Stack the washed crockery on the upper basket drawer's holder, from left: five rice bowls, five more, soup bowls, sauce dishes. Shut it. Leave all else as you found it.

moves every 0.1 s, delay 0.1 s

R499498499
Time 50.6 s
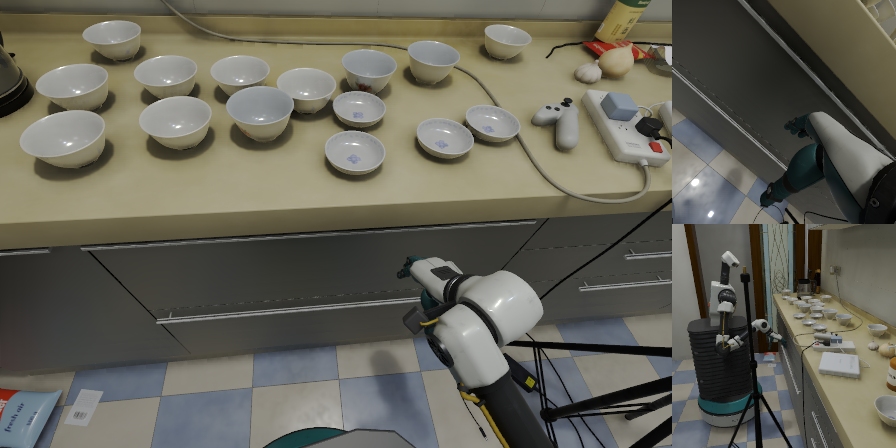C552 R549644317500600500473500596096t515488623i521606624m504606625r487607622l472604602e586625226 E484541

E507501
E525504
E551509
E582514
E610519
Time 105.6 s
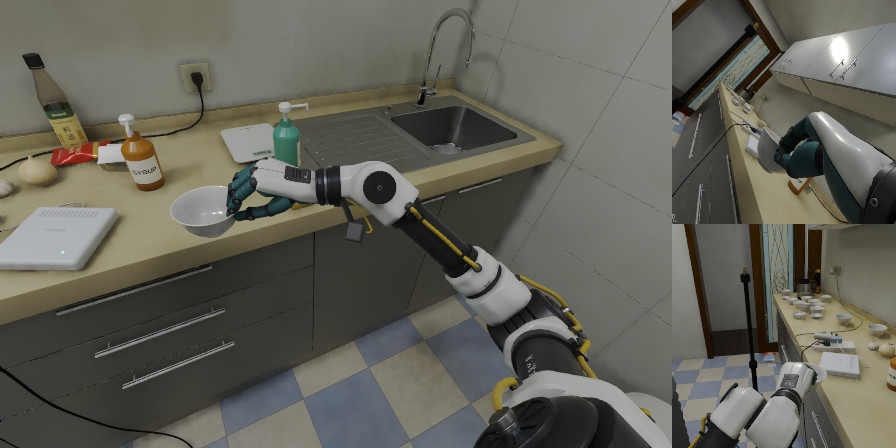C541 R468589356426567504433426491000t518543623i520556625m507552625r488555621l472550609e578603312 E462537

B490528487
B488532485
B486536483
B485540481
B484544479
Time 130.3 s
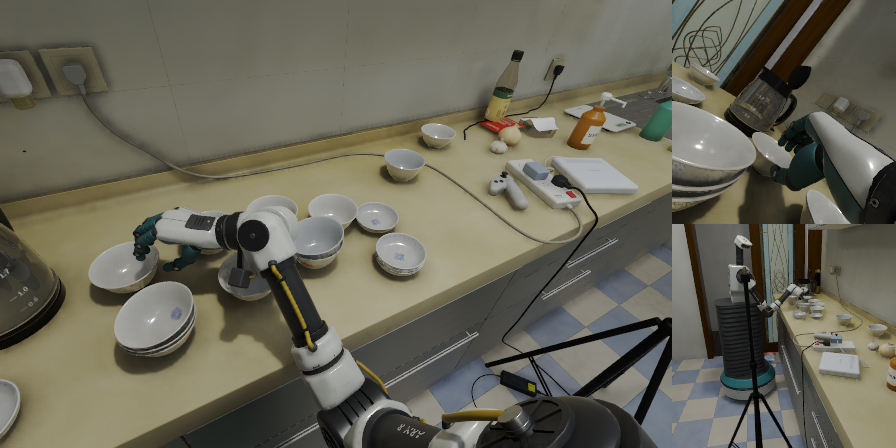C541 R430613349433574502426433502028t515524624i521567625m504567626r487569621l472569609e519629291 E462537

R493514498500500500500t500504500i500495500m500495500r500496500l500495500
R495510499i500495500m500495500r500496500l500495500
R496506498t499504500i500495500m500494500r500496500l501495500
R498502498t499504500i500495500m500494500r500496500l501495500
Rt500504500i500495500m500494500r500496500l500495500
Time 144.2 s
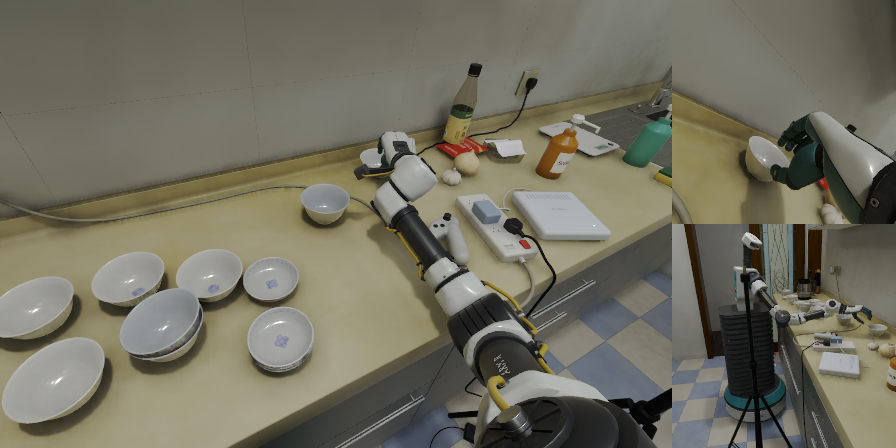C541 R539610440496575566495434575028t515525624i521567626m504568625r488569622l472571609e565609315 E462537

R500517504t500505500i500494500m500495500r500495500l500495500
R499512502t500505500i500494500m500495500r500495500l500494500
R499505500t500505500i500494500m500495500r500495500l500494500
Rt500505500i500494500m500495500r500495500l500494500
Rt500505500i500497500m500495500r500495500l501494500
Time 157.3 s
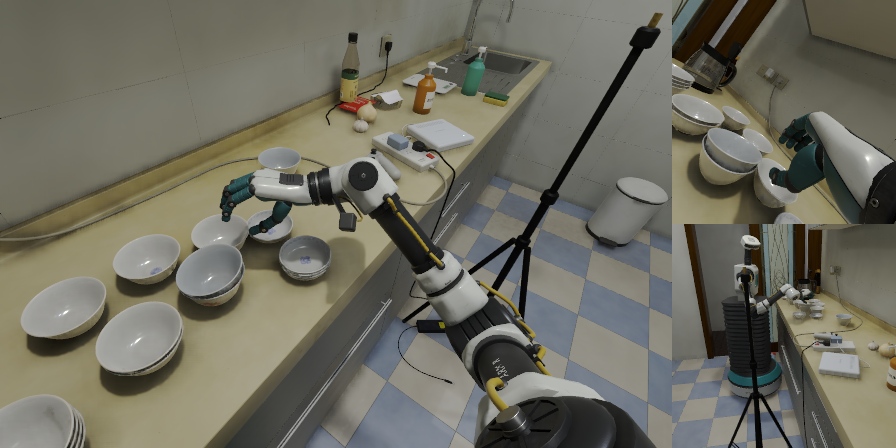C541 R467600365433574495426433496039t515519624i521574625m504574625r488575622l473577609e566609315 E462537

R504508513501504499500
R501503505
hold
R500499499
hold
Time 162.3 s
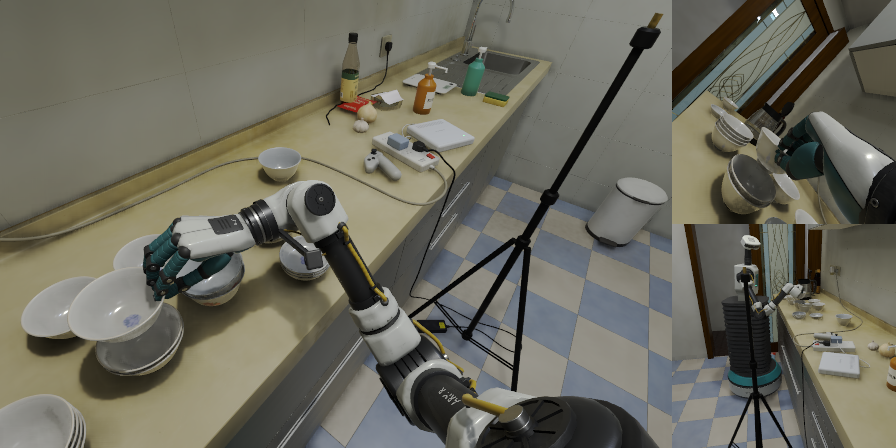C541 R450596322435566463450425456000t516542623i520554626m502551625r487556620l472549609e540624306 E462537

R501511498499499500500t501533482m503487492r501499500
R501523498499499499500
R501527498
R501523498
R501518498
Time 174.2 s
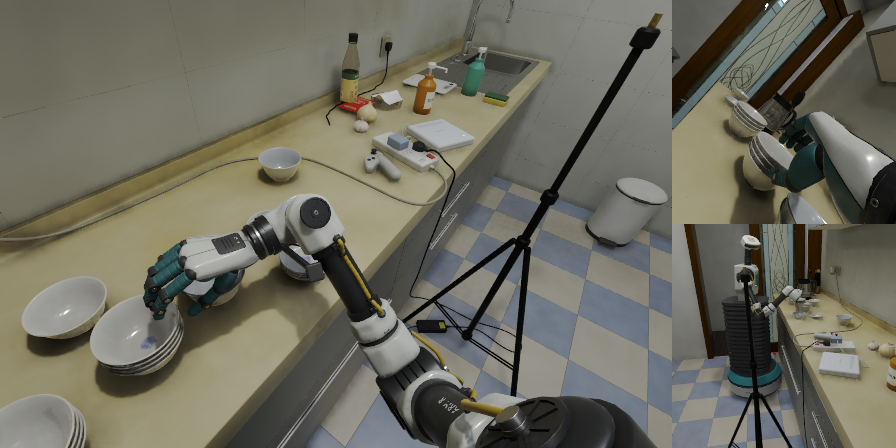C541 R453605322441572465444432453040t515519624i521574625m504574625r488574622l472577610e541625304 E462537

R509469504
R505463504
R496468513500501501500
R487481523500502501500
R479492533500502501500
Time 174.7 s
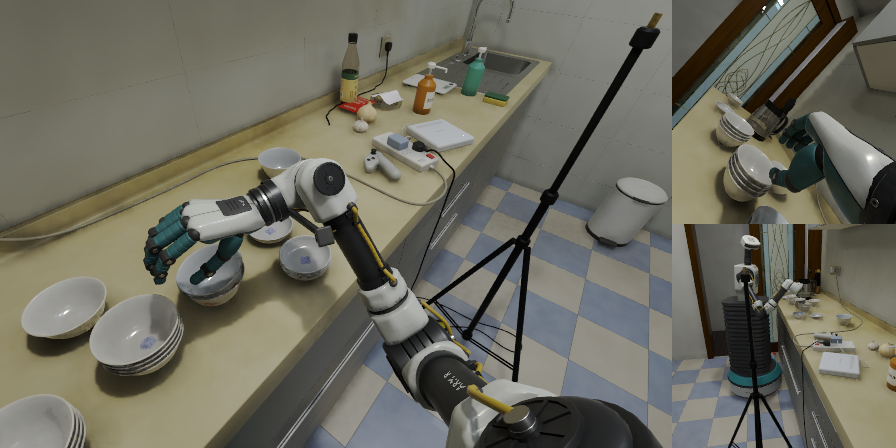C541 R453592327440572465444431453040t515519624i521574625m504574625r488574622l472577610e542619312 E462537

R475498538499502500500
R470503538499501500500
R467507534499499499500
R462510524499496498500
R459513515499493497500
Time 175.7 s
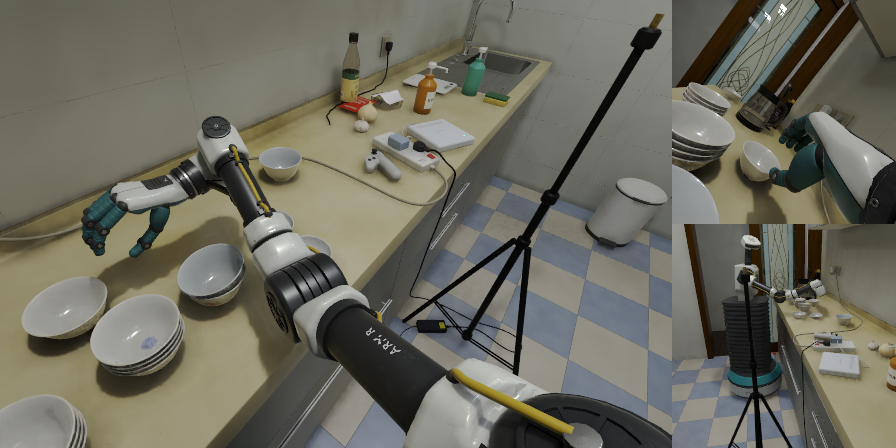C541 R420602344453574452449433447040t515519624i521574625m504574625r488574622l472577610e499594319 E462537

R495503494
R499500497
hold
hold
hold
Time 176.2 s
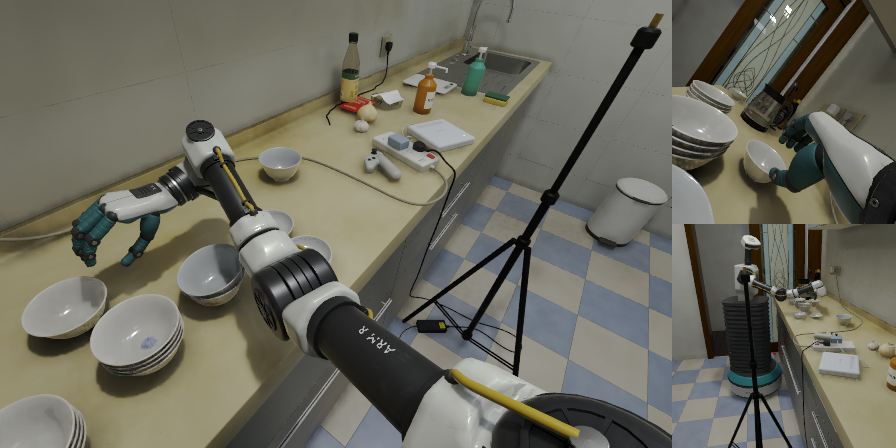C541 R418604342455575451450433445040t515519624i521574625m504574625r488574622l472577610e495591318 E462537

hold
hold
hold
R501498498
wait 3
R497508496t500505500i500496500m500495500r500495500l500496500
R494518493
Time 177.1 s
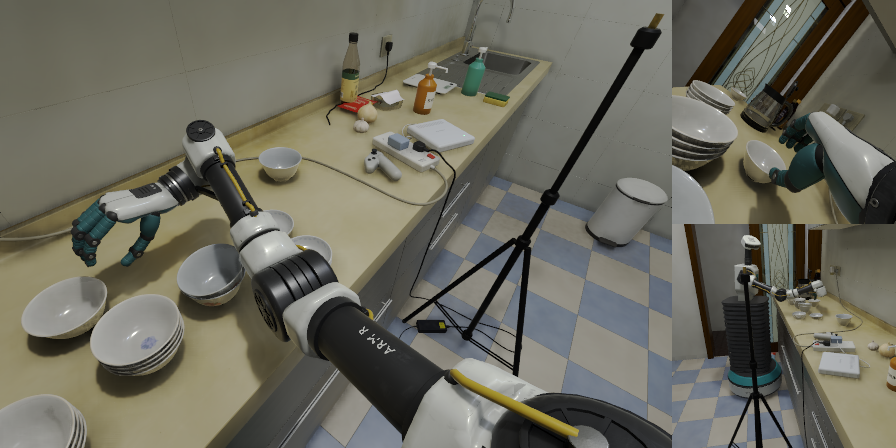C541 R418604342455575451450433445040t515519624i521574625m504574625r488574622l472577610e495591318 E462537

R493523491t500505500i500496500m500495500r500495500
R493522491t500504500i500496500m500495500r500495500l500496500
R494518493t500504500i500496500m500495500r500495500l500496500
R495516494t500504500i500496500m500495500r500495500l500495500
R496512495t500505500i500496500m500495500r500495500l500494500
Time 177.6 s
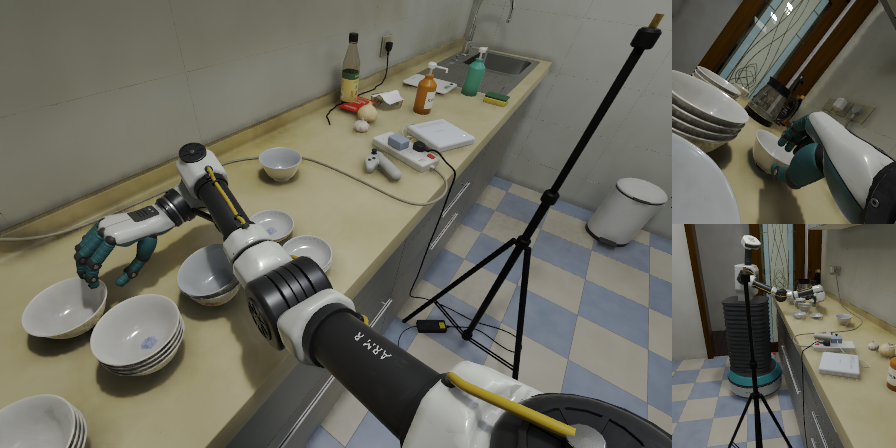C541 R414615339456575450450433445026t515526624i521568625m504566625r488566622l472571610e493593316 E462537

R498508495t500505500i500496500m500495500r500495500l500494500
R499503496t500504500i500496500m500495500r500495500l501494500
Rt500505500i500496500m500495500r500495500l501493499
Rt500505500i500496500m500495500r500495500l500494500
Rt500505500i500495500m500495500r499500500l500494500
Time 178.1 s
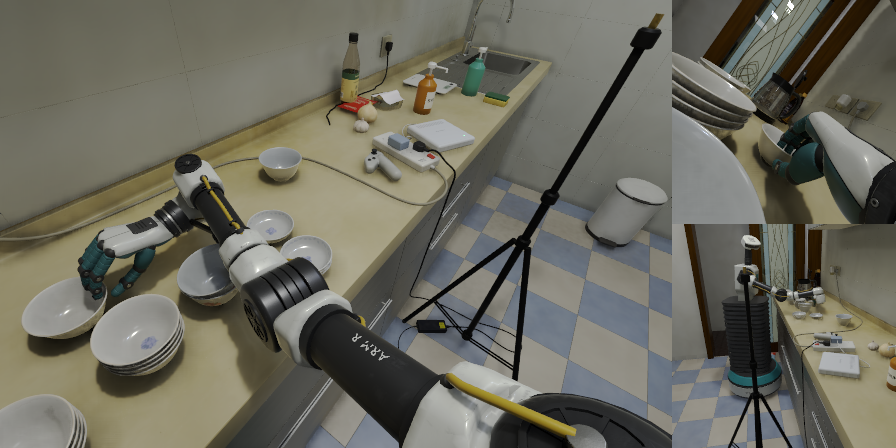C541 R413620338455575451450433445011t515534625i521561625m504558625r488559622l473560609e492592315 E462537

Rt500505500i500495500m500495500r500502500l500495500
Rt500505500i500495500m500495500l500495500
Rt500505500i500495500m500499500
Rt500501500i500495500
Rt500509497i500496498m500496498r500498499l500497500
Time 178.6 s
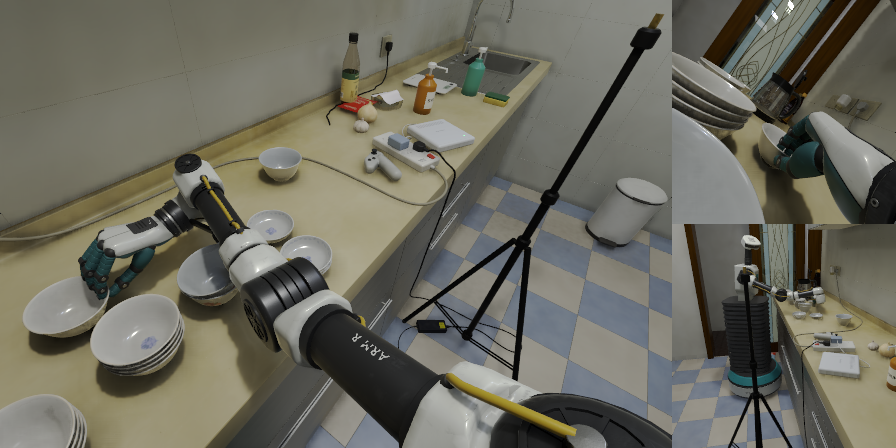C541 R413620338455575451450433445000t515539625i521555626m504553626r488560622l472553610e492592315 E462537

Rt502524490i499489495m500491496r500496499
Rt505537480i498482491m501488494r500495498
Rt505538478i498480490m501488494r500496498
R500493498i496479489m501487493r500496498l500499500
R500487498t503538477i493480490
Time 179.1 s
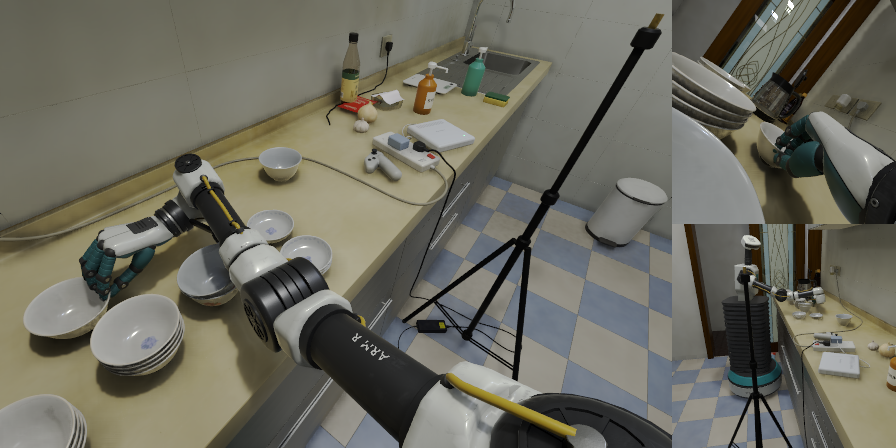C541 R413620338455575451450434445000t517541624i526553625m504552626r488558621l472550610e492592315 E462537

R500480498500499501500t504537478
R502474498500500501500i497477488r501498500
R506468501500501502500
R511465504499503503500
R519463505498504505500
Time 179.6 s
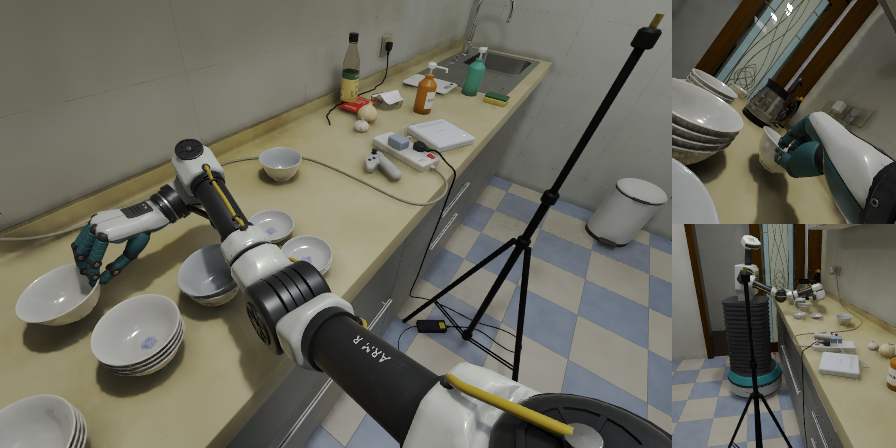C541 R414610339454574451450433445000t516543624i521556626m501552625r488556621l472550610e494594315 E462537

R527462503498504507500t503536479i498476488m504487493r500497499
R535465497498503507500
R537470491499502506500
R538478482499500505500
R538484476499498504500
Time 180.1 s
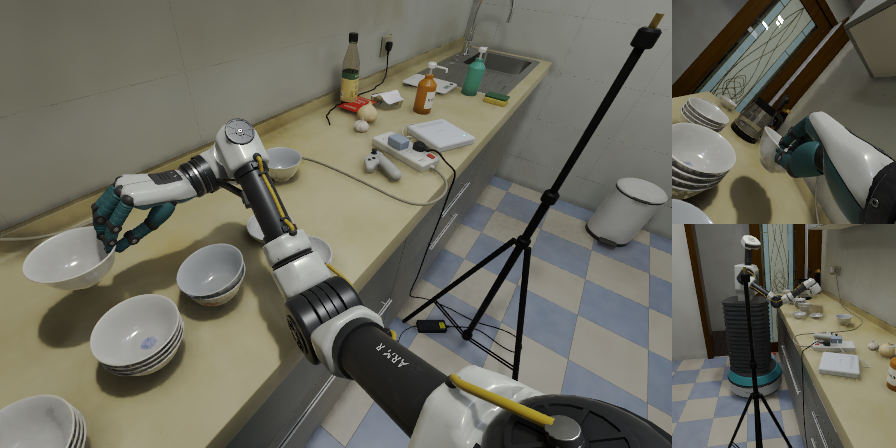C541 R428592339444568453454427449000t516543624i520556626m501551625r487555621l472550610e507604316 E462537

R536493472500496503500
R533499471500495502500
R526505474500496501500
R519509481500497500500t503535479i499475487m504487492
R510507489500498500500
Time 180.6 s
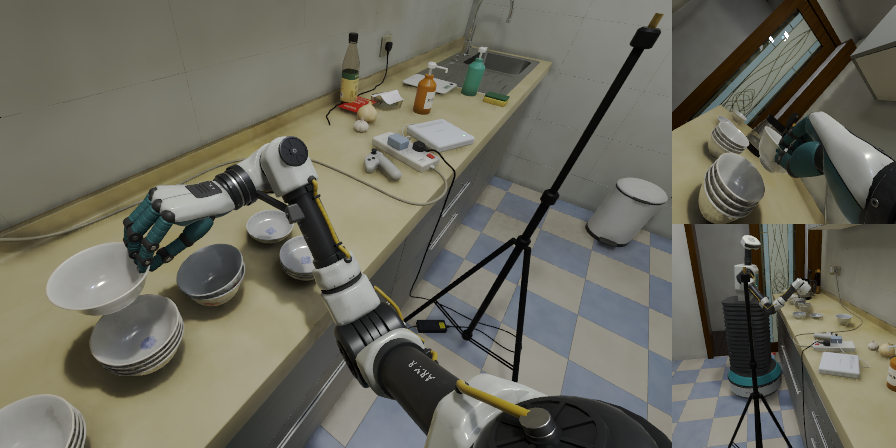C541 R446589326444566451460426447000t516543624i520556626m501551625r487554621l472550610e525615314 E462537

R505503495
hold
R500499499500499500500
Rt502535480m504486492
hold
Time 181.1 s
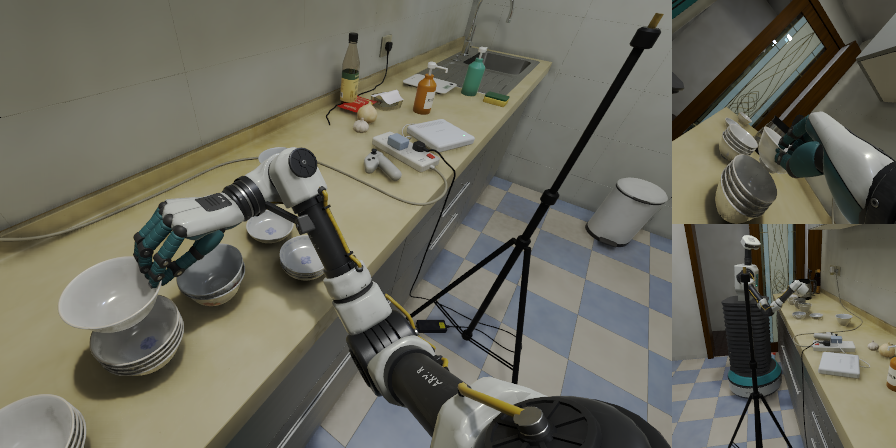C541 R449592324445566449461426446000t516543624i521556626m501551625r487554621l472550610e528617312 E462537

R500500498
R500511497
R500522496500501499500
R501526496500501498500
R501523496501500498500
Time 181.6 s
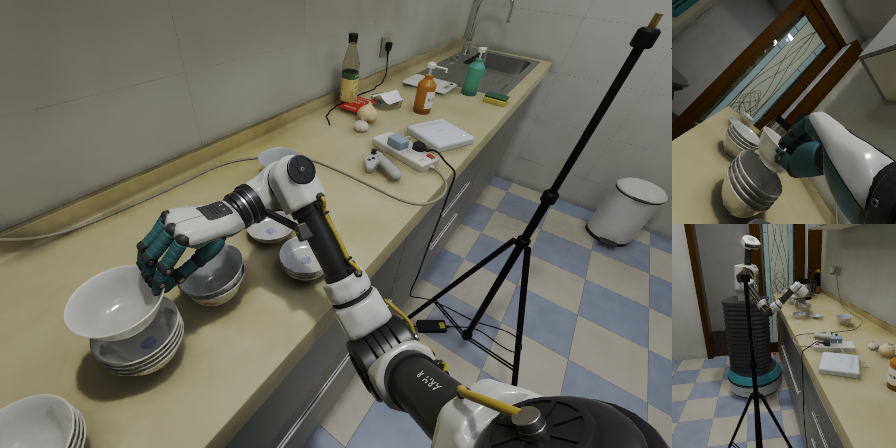C541 R449597323445567449460426446000t516543624i521556626m503551625r487555621l472550610e529619310 E462537

R500517497
R500512498
R500505498
Rt501535480i498475487m502487492
hold
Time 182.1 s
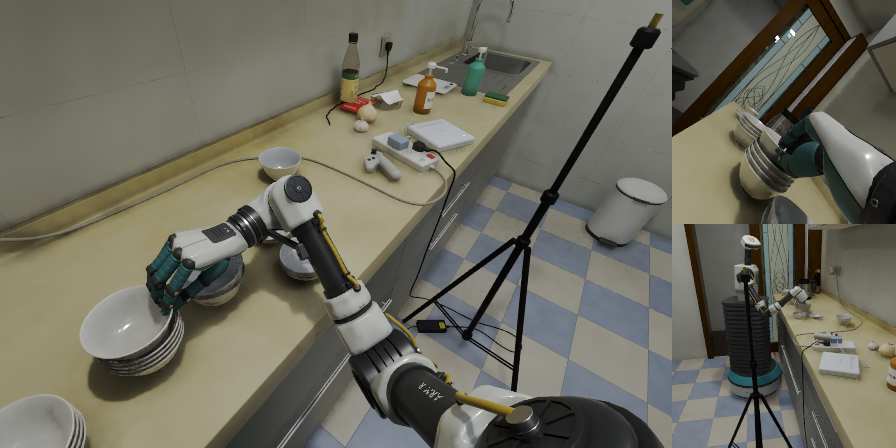C541 R449606323446568450459427445000t516543624i521556626m503551625r487555621l472550610e530622307 E462537

hold
Rt499519492i499487495m503493497r500499500
Rt501500500i500500501m501500500r500501500
Rt500498500i500502500m500502500r500502500l500502500
Rt500496499i500504499m499504499r500504500l500505500
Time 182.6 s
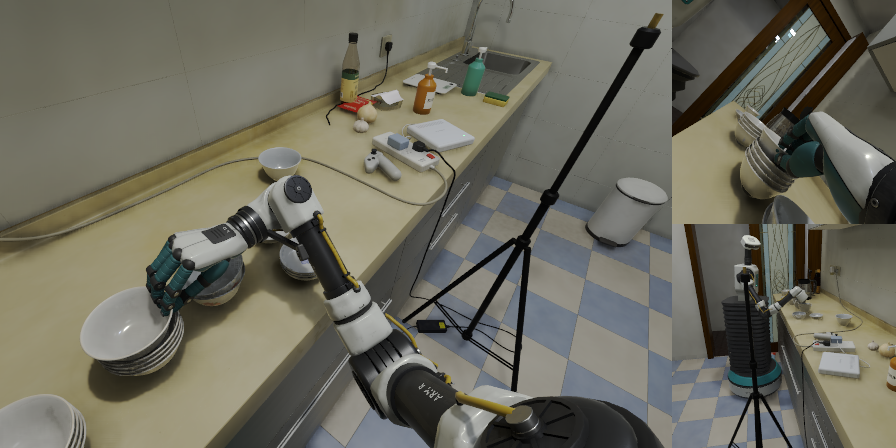C541 R449606322446568450459427445000t516542624i521557626m503552626r487555621l472550610e530622307 E462537

Rt499491499i500509498m500510500r500509500l500513500
Rt499477499i500521498m501519500r500519501l500523500
Rt499476499i500517499m501514499l500518500
Rt499476499i500508500m501512499r500509500l500510500
Rt498480500i500499501m501506500r500502500l501506499
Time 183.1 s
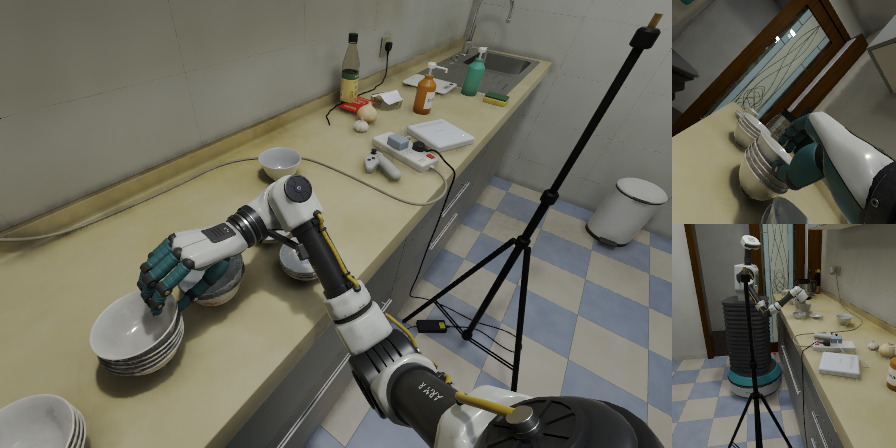C541 R449605323446568450459427445034t516524622i521577624m503570625r487574622l472572610e529622307 E462537

Rt498484501
Rt499489501
Rt499492501
Rt500505502
Rt500509502
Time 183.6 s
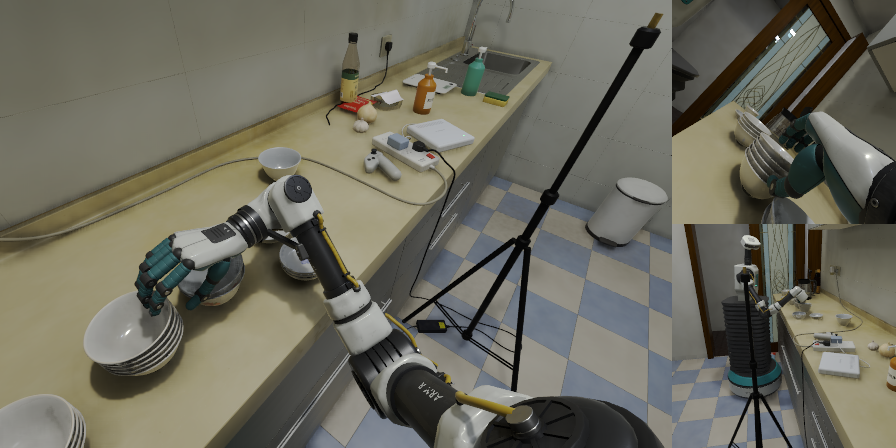C541 R449606323446568450459427445051t514508623i521574625m504575625r487575622l473577609e529622307 E462537

Rt501510501
Rt501507500
hold
hold
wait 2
R501497500
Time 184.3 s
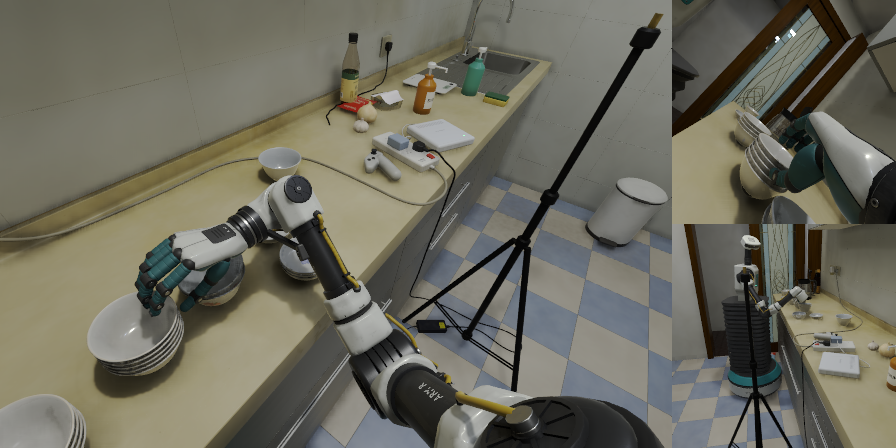C541 R449606323446568450459427445040t515519624i521574625m504575625r487575622l473577609e530622307 E462537

R504493502
R507488505
R509483507
R508476507
R506465505
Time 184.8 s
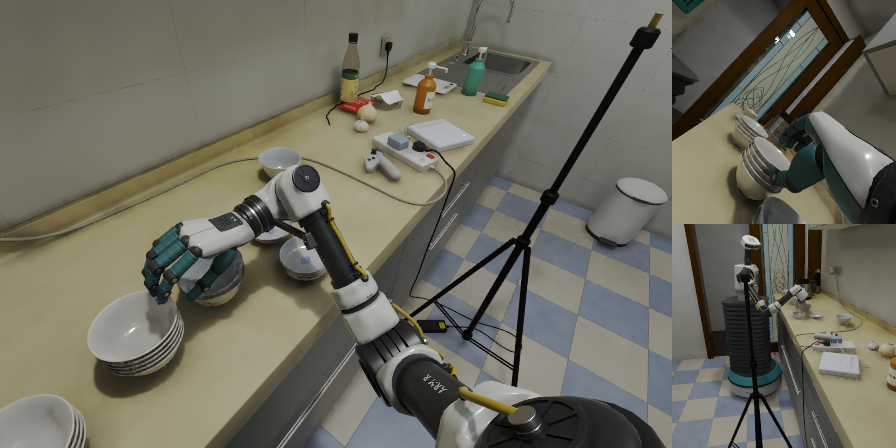C541 R453599326446568450459427445040t515519624i521574625m504575625r487575622l473577609e533619312 E462537

R504467502
R502481500
hold
hold
hold
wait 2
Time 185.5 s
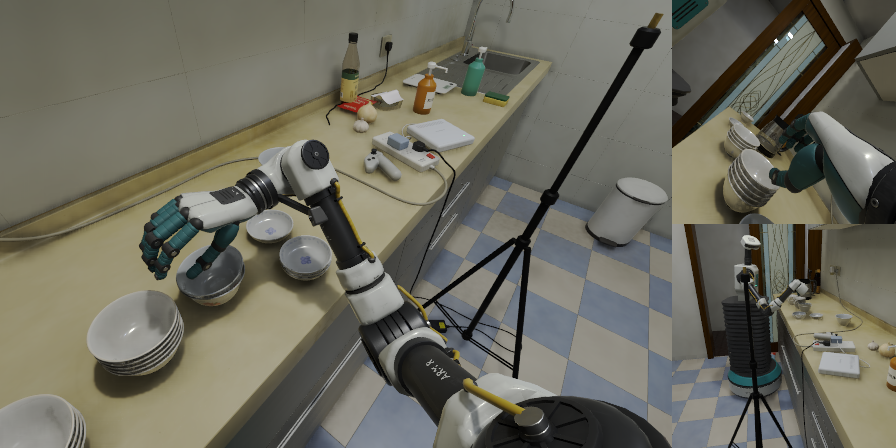C541 R454591327446568450459427445040t515519624i521574625m504575625r487575622l473577609e533615315 E462537

R499499499
hold
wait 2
B499501501
B496505503
B492510507
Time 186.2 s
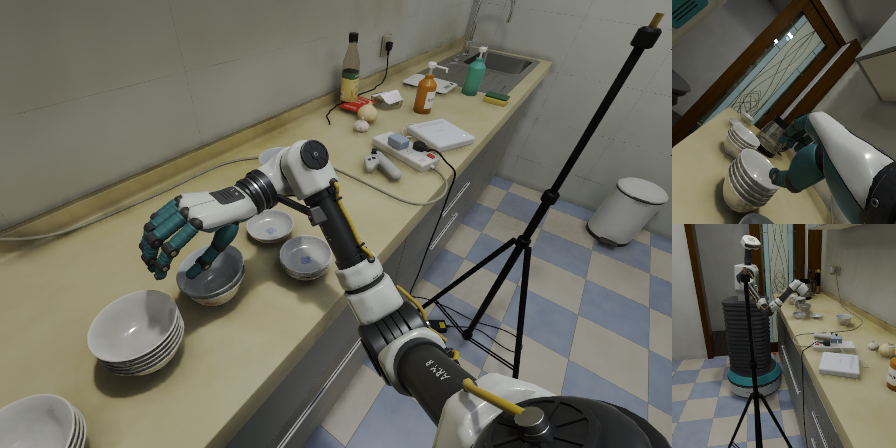C541 R454591327446568450459427446040t515519624i521574625m504575625r487575622l473577609e533615315 E462537

R499498496 B487516511
B482522514
B478527518
B474531521
B470535524
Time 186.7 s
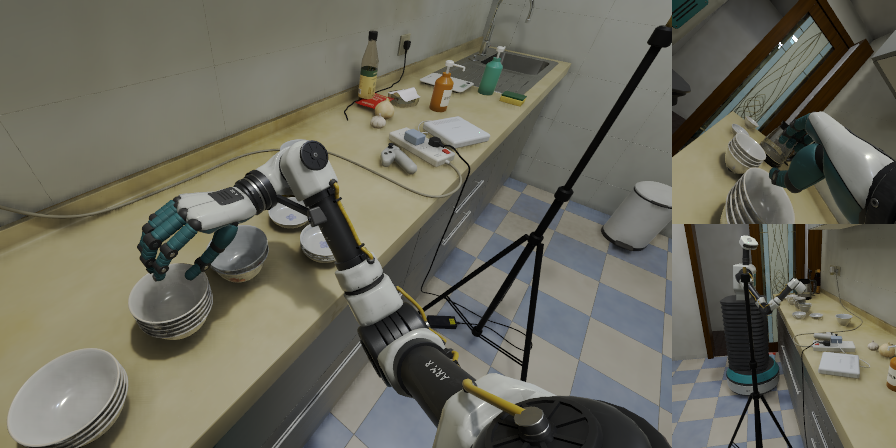C541 R453591326446568450459427445040t515519624i521574625m504575625r487575622l473577609e534615316 E462537

B468539526
B465542529
B462545531
B460547533
B459548533
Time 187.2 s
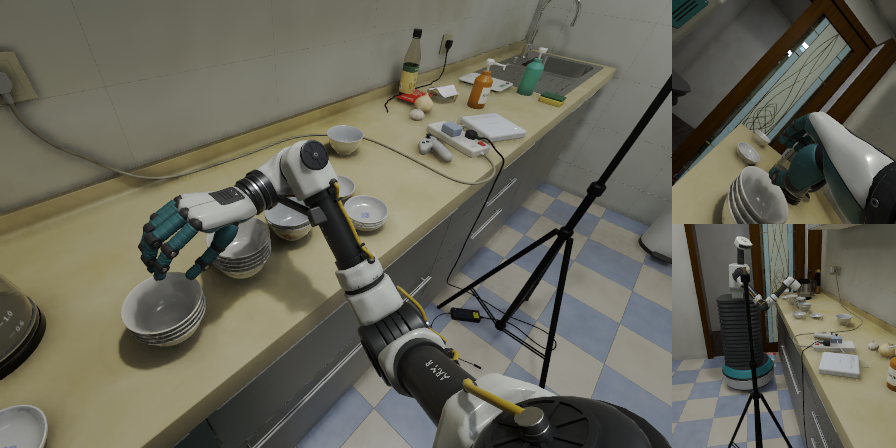C541 R454591326446568450459427445040t515519624i521574625m504575625r487575622l473577609e534615318 E462537

B457550535
B457550535
B458549534
B459549533
B460548533
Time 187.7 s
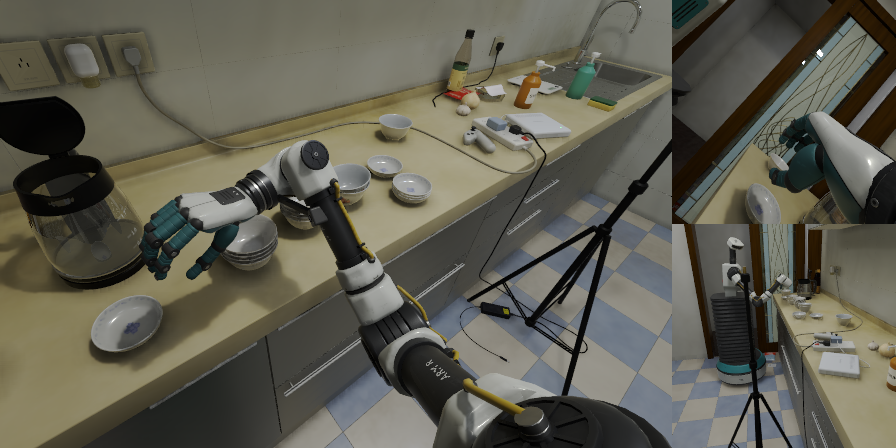C541 R454591327446568450459427445040t515519624i521574625m504575625r487575622l473577609e535615318 E462537

B462545531
B464542529
B466540527
B469537525
B474532522
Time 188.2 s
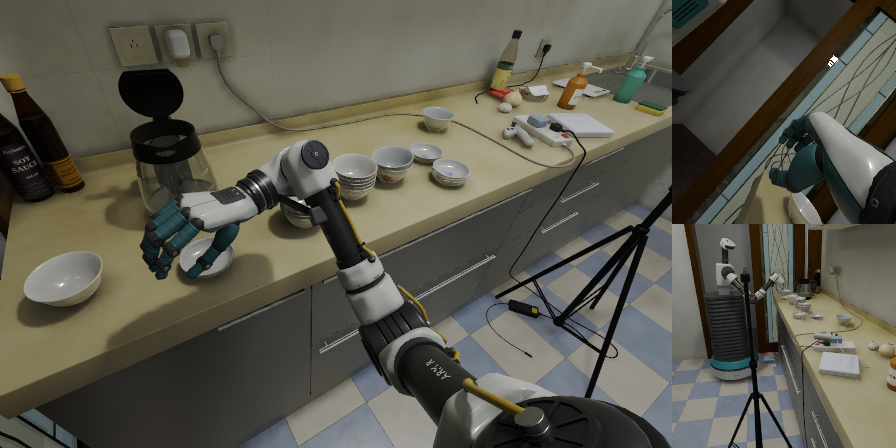C541 R454591327446568450459427445040t515519624i521574625m504575625r487575622l473577609e533615316 E462537

B478527519
B482522515
B486517512
B490512508
B495506504
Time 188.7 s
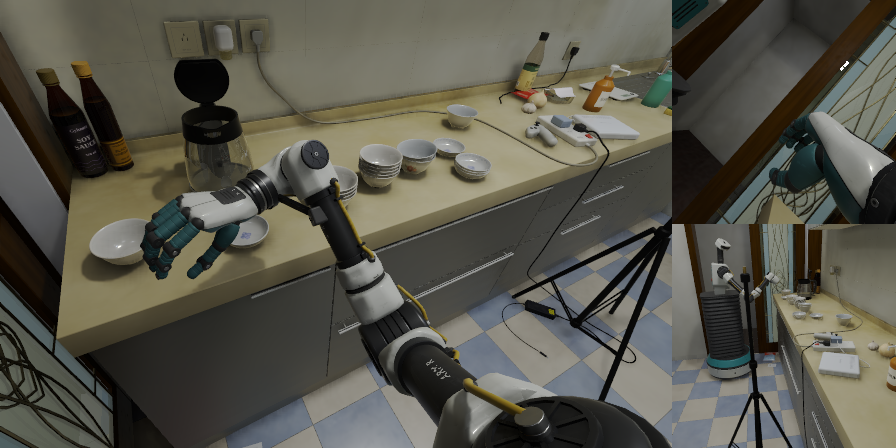C541 R454591327446568450459427445040t515519624i521574625m504575625r487575622l473577609e533615317 E462537

hold
hold
hold
hold
hold
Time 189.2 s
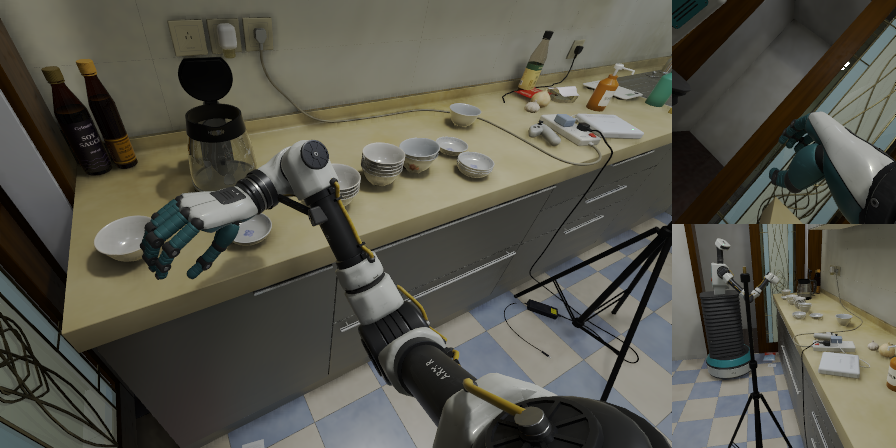C541 R454591327446568450459427446040t515519624i521574625m504575625r487575622l473577609e533615315 E462537

hold
hold
hold
R491499511499506499500
R482500524498511499500
R476501534498515498500
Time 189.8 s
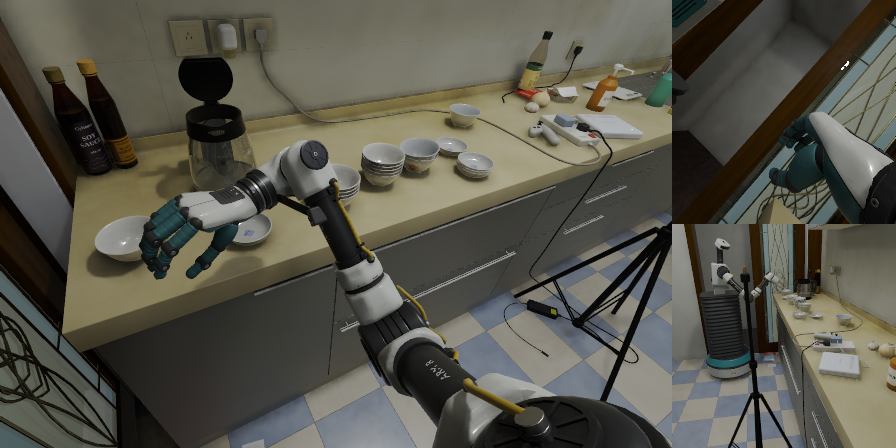C541 R452591329445568451457427447040t515519624i521574625m504575625r487575622l473577609e532615315 E462537

R475502538499517498500
R475503540499518497500
R476505540499518497500
R478506540499518497500
R479508541500518497500
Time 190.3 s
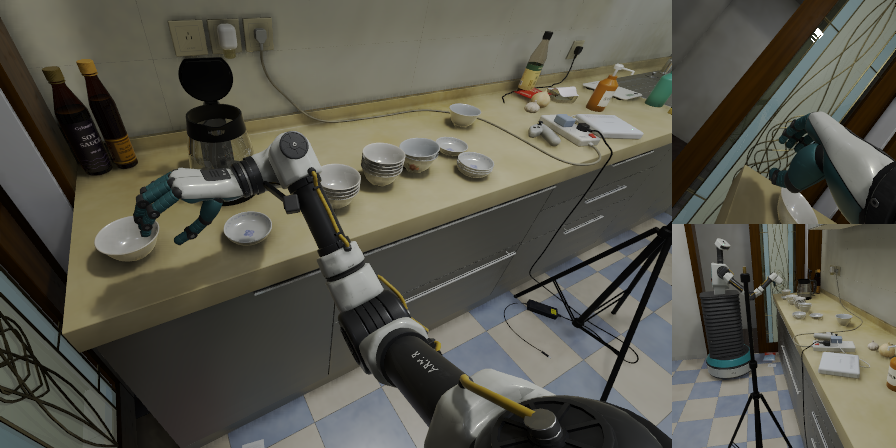C541 R438594352436569468439428467040t515519624i521574625m504575625r487575622l473577609e522610318 E462537

R479511540500518496500
R480513538501517496500
R483515528501514496500
R488516518502510497500
R493511509502506498500
